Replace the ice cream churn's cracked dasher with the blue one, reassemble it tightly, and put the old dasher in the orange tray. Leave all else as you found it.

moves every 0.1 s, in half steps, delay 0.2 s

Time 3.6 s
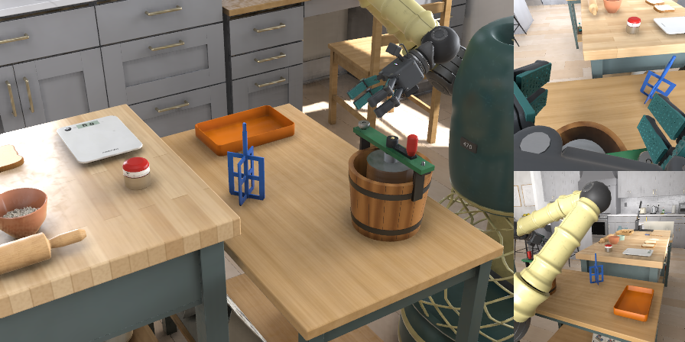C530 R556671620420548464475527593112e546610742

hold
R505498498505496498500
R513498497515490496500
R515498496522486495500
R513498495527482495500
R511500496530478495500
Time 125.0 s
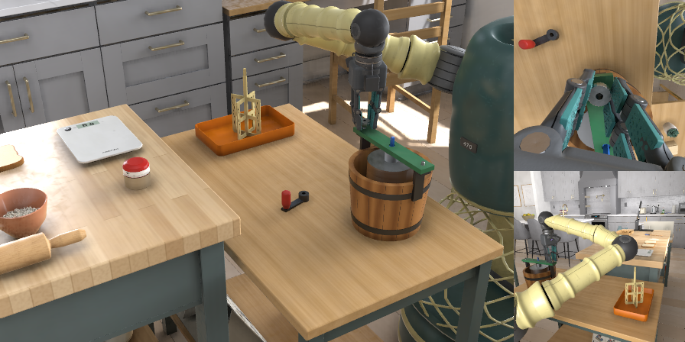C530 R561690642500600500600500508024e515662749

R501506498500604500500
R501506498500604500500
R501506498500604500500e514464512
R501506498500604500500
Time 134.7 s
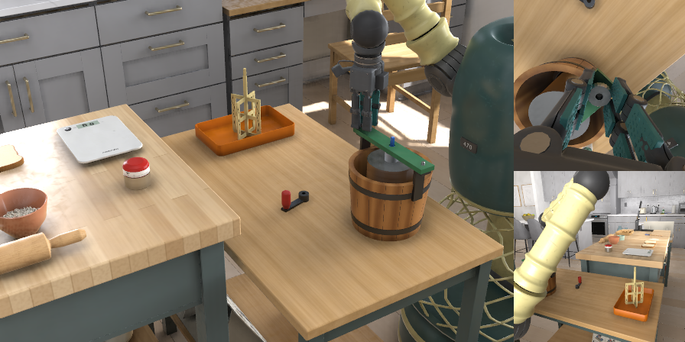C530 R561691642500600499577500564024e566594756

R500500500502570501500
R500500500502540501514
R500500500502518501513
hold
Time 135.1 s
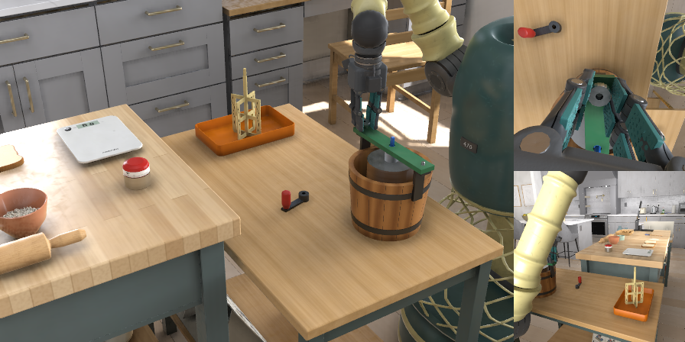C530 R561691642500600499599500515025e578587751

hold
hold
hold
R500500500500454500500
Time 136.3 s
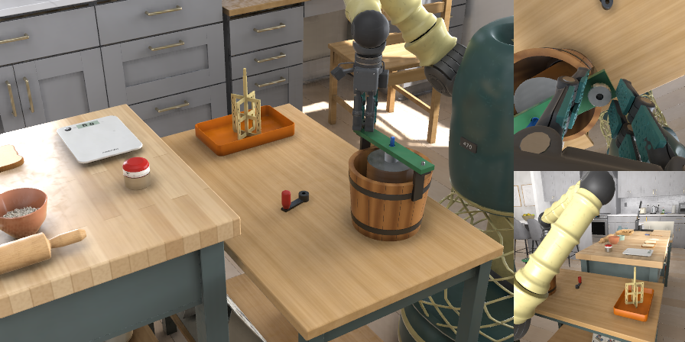C530 R561691642500600500496500600037e552606758

R500500500498394499500
R502500501500392500500
R501502498500392500500
R501502498501392498500e455554496
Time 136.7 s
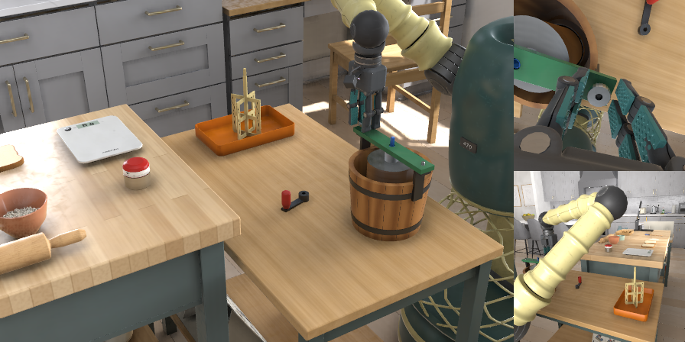C530 R561691642500600500424500564037e540619759

R500500500501392498500
R500500500500394500500
R503500499500392500500
R501500498500392500500e467552490
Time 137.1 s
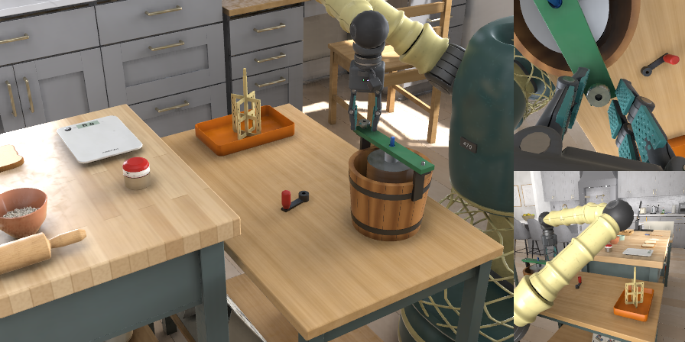C530 R561691642500600500401500488037e532630758

R501500498501392498500
R500502500501392498500
R502500501500390500500
R501500498500392500500
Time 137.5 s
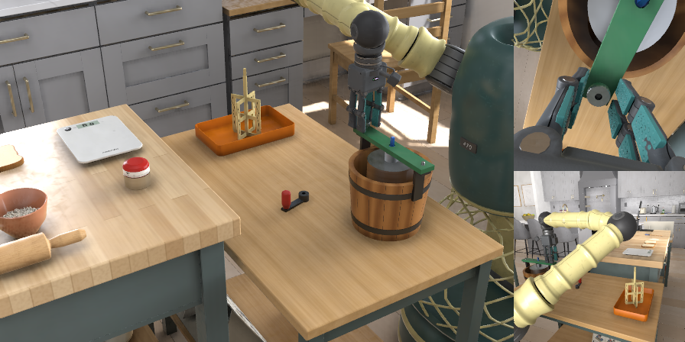C530 R561691642500600500442500418037e525640756

R501500498500392500500e476546486
R501502498500392500500
R500502500500392500500
R502500501501392498500
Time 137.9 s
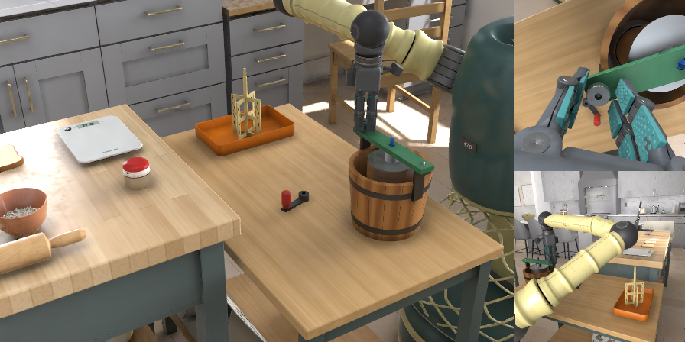C530 R561691642500600499520500402037e520650754

R500500500501398498500e482542487
R498500499500438500500
hold
hold
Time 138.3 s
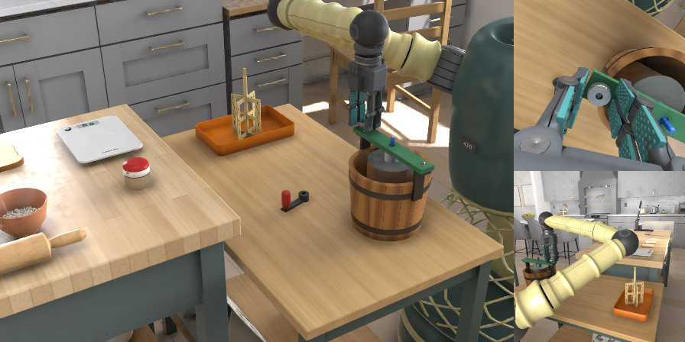C530 R561691642500600499571499430037e517657751

R503500499502500501478
hold
R501500498500500500500
hold
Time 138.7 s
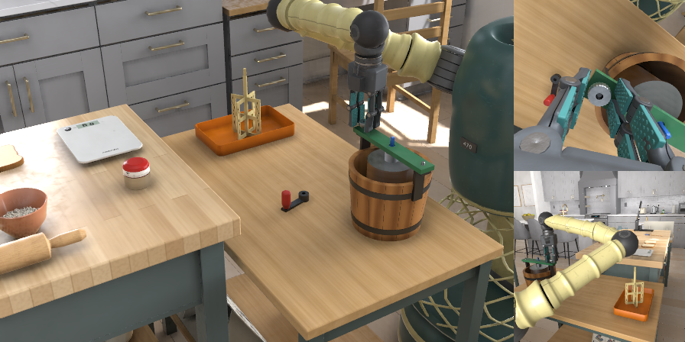C530 R561691642500600500572500430025e517657751

hold
hold
R501500498500546500500
R501500498500590500500e513468511
R501500498499606502500
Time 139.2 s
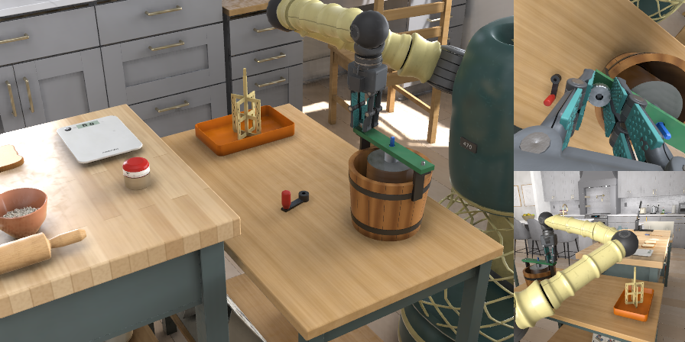C530 R561691642500600500569500427024e518656752

R501500498500606500500
R501500498500606500500e520460514
R501500498499606502500
R501500498502606501500
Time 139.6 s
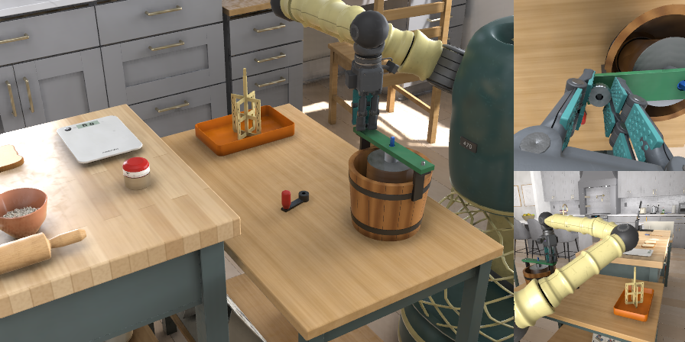C530 R561691642500600500485500401024e521647755

R501500498502606501500e522458509
R501500498502606501500
R501500498502606501500
R501500498502606501500e528456507
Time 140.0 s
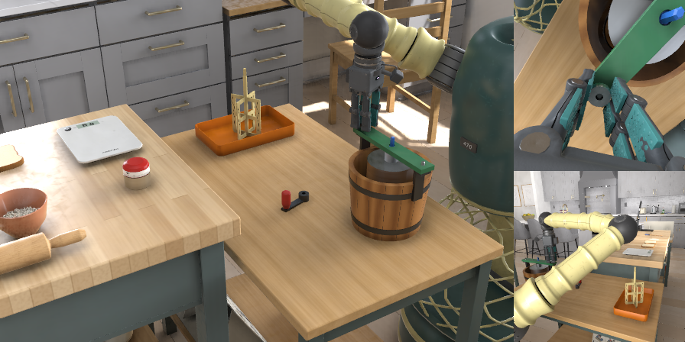C530 R561691642500600500425500434024e527637757

R501500498502606501500
R501500498502606501500
R501500498502606501500e534452503
R501500498502606501500
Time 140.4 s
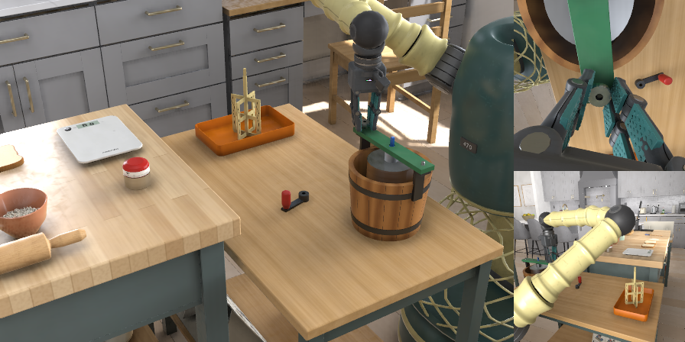C530 R561691642500600500400500509024e533627759

R501500498501606503500
R503500499501606503500e540448500
R501500498502604501500
R501500498502606501500
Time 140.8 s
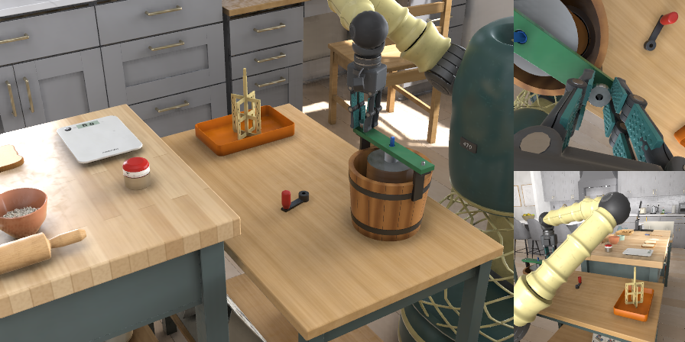C530 R561691642500600499446501584024e542617759

R501500498502606501500
R501500498502606501500
R503500499502606501500
R503500499504606502500e564446483
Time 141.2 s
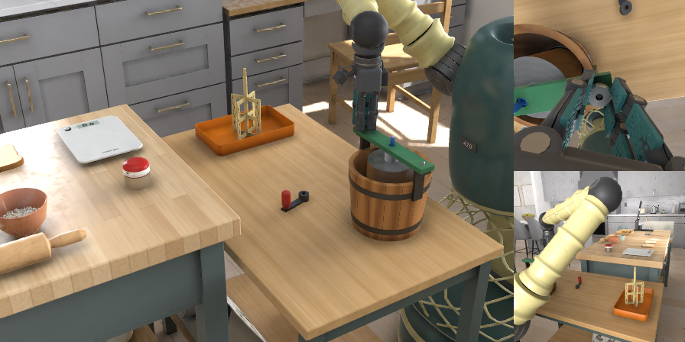C530 R561691642500600499514501599024e553605758

R501500498504606502500
R500500500502604501500
R500500500502600501500
R500500500502574501500
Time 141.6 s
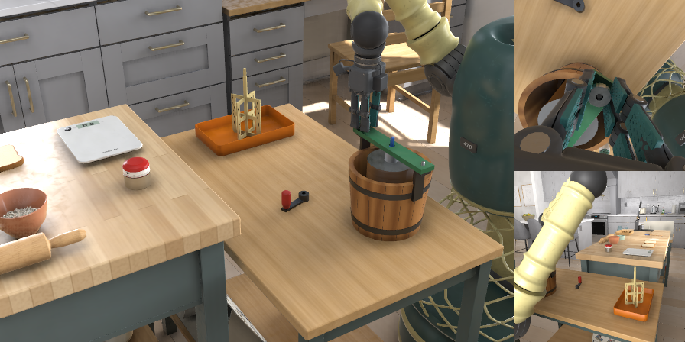C530 R561691642500600499587500550024e568593755

R500500500502542501515
R500500500502518501513
hold
hold
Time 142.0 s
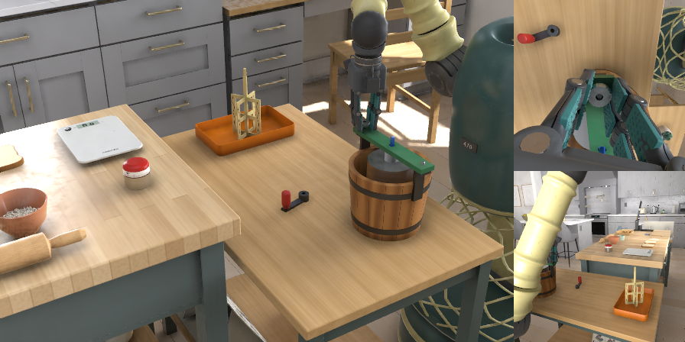C530 R561692642500600499599500514038e577587751

hold
hold
R503500499500454500500
R503500499501408498500
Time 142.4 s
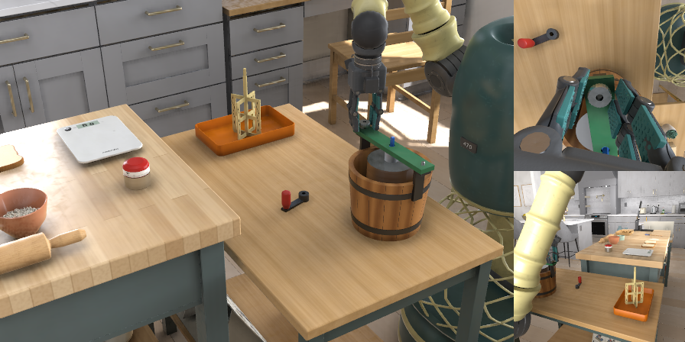C530 R561691642499600500598501519037e577587751

R497500501501394498500
R498500499498392499500
R503500499498392499500
R500502500500392500500
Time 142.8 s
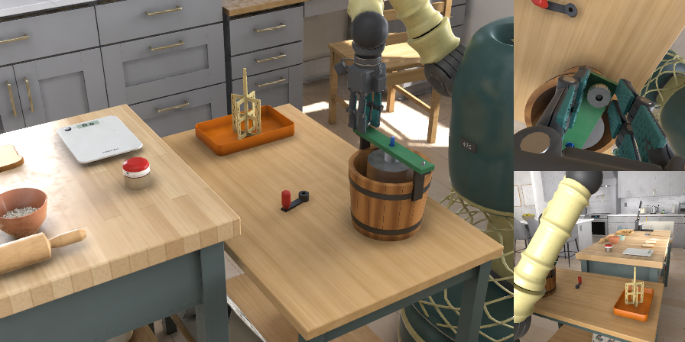C530 R561691642500600500554501584037e561598756

R498502499500392500500e432562511
R501500498501392498500
R500500500501392498500
R501500498500392500500
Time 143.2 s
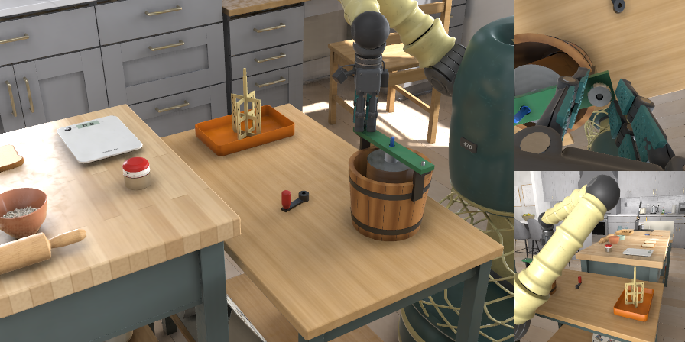C530 R561691642500600500474500597037e547611759

R503500499498392499500
R503500499501392498500
R500502500501392498500e457556497
R501502498501392498500
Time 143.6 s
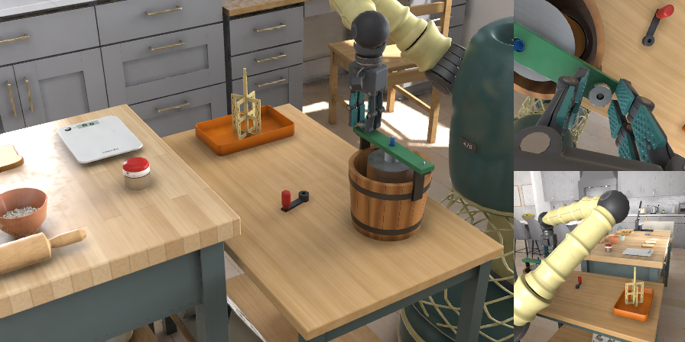C530 R561691642500600500417500555037e537622759

R500500500500392500500
R500500500500392500500
R500500500500392500500e466550492
R501502498501392498500
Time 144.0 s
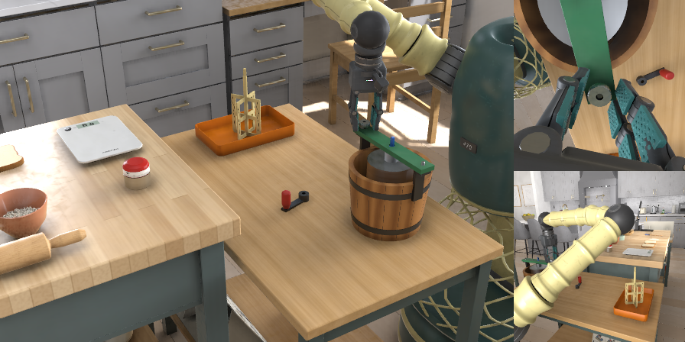C530 R561691642499600500403499476037e530633758

R501502498501392498500
R501500498500392500500
R500500500500392500500e477546488
R502502501501392498500
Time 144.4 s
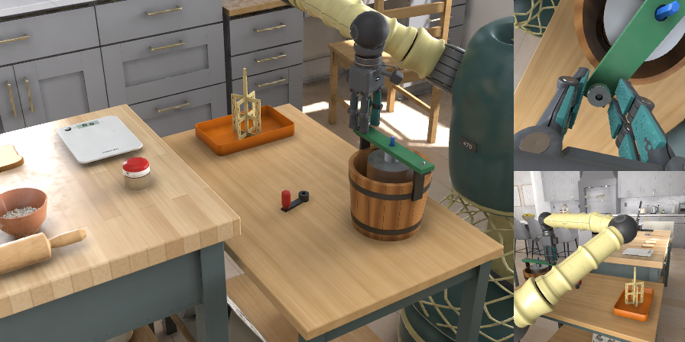C530 R561691642499600500461499408037e523643756

R501502498501392498500
R501498498500392500500
R500498500500394500500e480544486
R500500500500402500500
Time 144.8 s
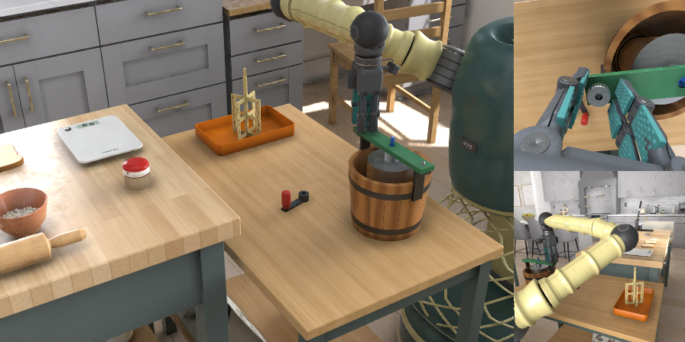C530 R561691642500600500541500409037e519652753

R501502498500438500500
R503502499500476500500
hold
R500500500500502500479
